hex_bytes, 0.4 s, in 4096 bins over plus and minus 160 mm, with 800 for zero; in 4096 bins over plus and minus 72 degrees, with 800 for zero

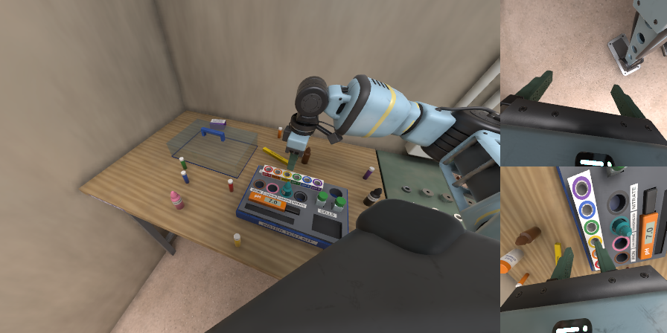R 137 368 385, -2 100 2, -42 1 -91, 41. L -194 919 -331, -14 94 30, 96 21 -19, 110. Base. Camera 1269, 0 71 70, 100 0 0

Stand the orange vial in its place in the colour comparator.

5DD3A7782821739A10B5D800800800800800800000800800800
